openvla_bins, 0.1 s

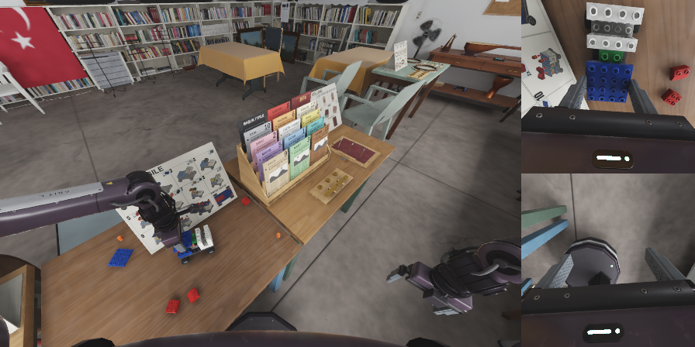R 450 354 513, 0 70 71, 77 45 -44, 110. L -286 239 627, 0 70 72, 38 66 -64, 63. Base. Head 0 46. Camera 718, 0 -70 -72

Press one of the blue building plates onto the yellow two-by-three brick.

128 128 128 128 128 128 255 128 128 128 128 128 128 123 128 128 128 128 128
